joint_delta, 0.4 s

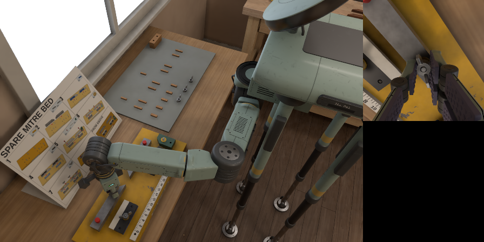R joints -98 100 85 79 81 97 -35, 539 498 65, 0 0 -100, 79 -61 0, 16. Torso joints 596. Base. Camera 160 802 1007, 24 -57 -79, -92 -40 1

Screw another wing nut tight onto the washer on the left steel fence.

R498500500501501500512516
